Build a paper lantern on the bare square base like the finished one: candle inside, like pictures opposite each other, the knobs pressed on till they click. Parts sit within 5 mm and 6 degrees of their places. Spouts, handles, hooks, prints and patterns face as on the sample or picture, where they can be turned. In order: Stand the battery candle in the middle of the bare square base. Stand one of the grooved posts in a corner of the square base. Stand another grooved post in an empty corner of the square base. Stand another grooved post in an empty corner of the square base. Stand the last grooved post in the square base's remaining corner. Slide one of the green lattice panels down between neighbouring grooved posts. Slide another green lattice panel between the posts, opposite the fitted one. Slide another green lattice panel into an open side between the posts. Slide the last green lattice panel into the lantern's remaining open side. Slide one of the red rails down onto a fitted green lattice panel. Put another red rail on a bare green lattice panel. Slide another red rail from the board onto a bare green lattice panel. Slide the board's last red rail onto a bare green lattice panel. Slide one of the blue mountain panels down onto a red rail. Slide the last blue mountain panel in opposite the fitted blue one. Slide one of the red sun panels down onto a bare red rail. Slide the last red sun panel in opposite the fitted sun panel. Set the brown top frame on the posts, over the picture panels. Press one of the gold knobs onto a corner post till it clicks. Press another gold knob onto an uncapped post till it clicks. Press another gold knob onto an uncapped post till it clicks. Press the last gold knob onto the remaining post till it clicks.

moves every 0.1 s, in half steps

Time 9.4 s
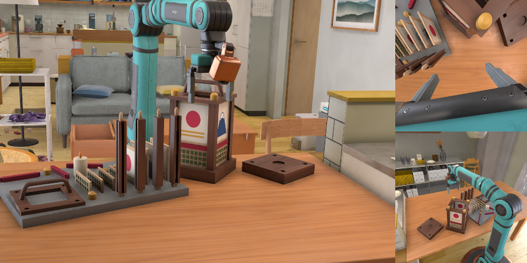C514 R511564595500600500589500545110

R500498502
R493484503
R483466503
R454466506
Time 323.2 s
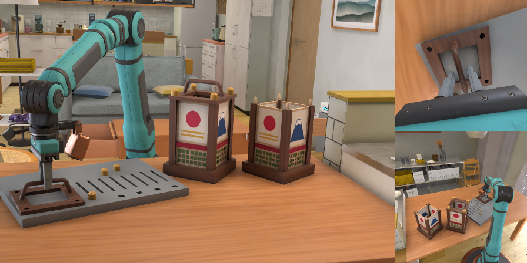C514 R405616556500600500451500587030

R500496502500498500470
hold
hold
hold
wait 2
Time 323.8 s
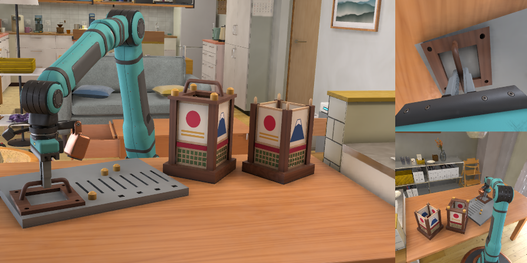C514 R405616556500600500450500587011

R504476503500502500500
R511452504
R537428510498508502500
R566416515498512502500
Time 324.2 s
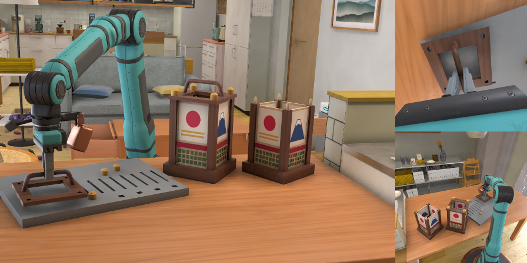C514 R408609556500600500452500588011

R594418520500518500500
R610424523500520500500
R618430524500520498500
R621432527500522498500
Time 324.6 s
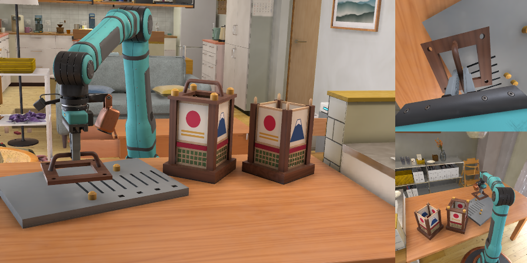C514 R426597560500600500463500593011

R621430527500522498500
R621432527500522500500
R622430525500522500500
R622432525500522500500
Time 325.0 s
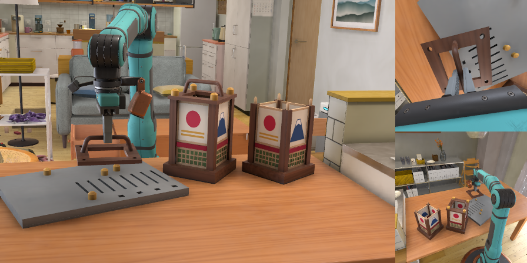C514 R447586563499600500475500597011

R622432525500522498500
R621430527498522498500
R621432527498522498500
R621432527500522500500
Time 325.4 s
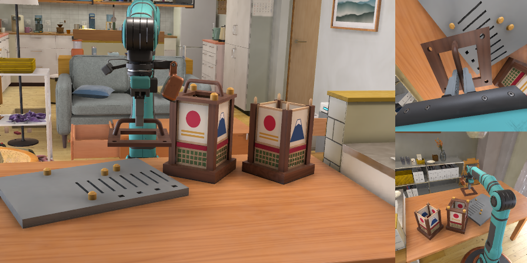C514 R467575567500600500488500599011

R623432529500522500500
R623434531500522500500
R622434533500524498500
R622436535500524498500
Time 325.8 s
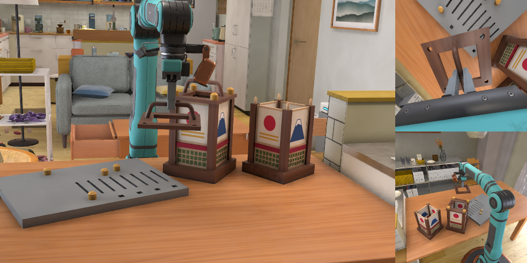C514 R487564572499600500501500600011

R621438537500524498500
R621442541500524498500
R620444547500524498500
R619446551500524498500
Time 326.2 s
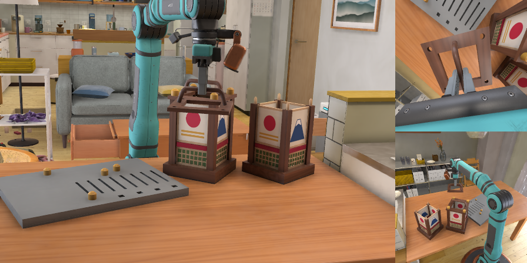C514 R508555578500600500516500599011

R618450557500524500500
R617452561500526500500
R616458569500526500500
R613462574498526498500
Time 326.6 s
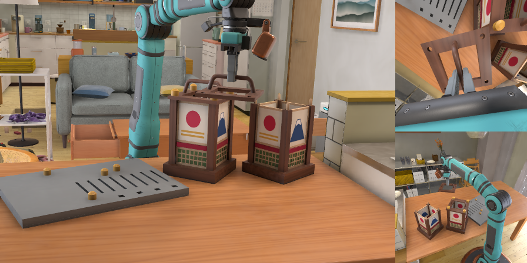C514 R528547588499600500530500595011

R610470582500526498500
R604474589500528498500
R597484598500528498500
R590492605500526498500
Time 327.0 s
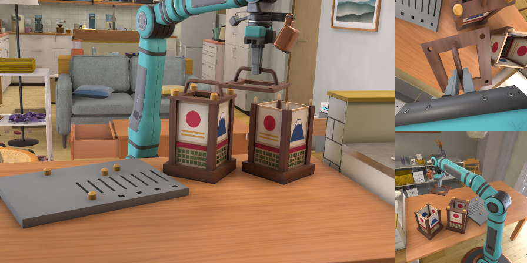C514 R545544603500600500545501589011

R582502612500526500500
R575510616500526500500
R571514618500526500500
R567516621500524498500
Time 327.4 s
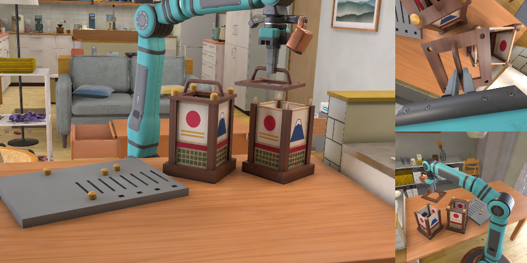C514 R559545622499600499558501582011

R567516621500524498500
R565520619500524498500
R557528605500522498500
R548536587500518498500
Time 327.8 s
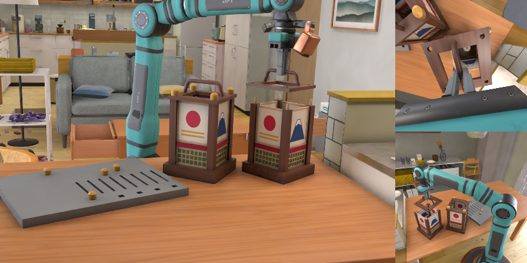C514 R570550641500600499568501573011

R531544558500512500500
R517546533
R504532513
hold
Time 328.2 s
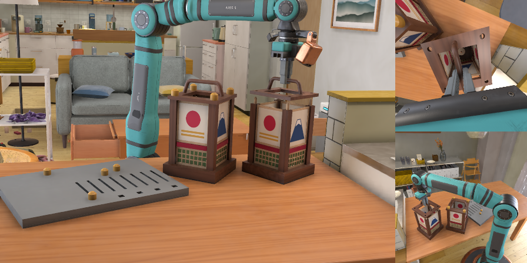C514 R573557647499600499571501570011

R498502502
hold
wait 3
R494498499
hold
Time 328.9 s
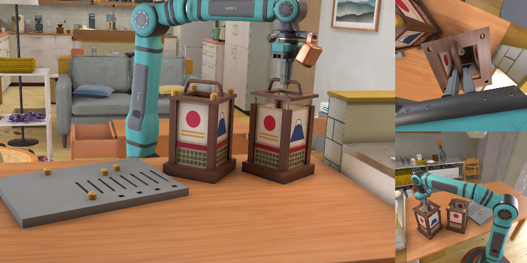C514 R573557647499600499571501570011

hold
R496496501
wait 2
R496498501
R496502501502502498500
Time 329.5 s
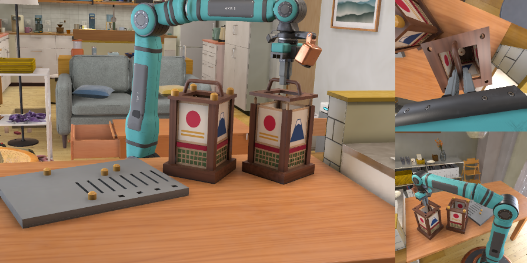C514 R573557647499600499571501570011

R496508501
R496510501
R498512502
R498510502
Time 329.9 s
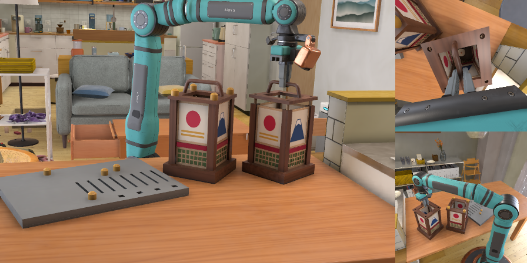C514 R572559647500600500572500570011

R498512502
R496512501
R496512501
R498510502
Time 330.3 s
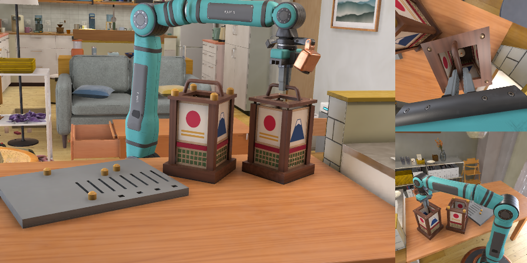C514 R572562647500600500572500570011

R498510500
R498510500
R496510501
hold
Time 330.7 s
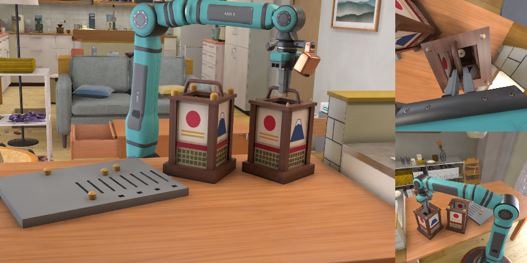C514 R572564647500600500572500570011

hold
R498500500
hold
hold
R498496502
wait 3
R496498501500500500519
hold
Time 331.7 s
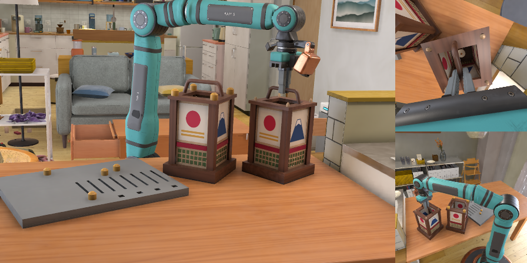C514 R572564647500600500572500570012

hold
hold
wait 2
R498474500
R494452499
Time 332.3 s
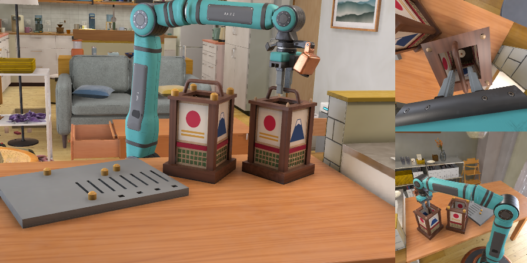C514 R572564647500600500572500570030

R474430487
R448426475
R414442457
R391466447
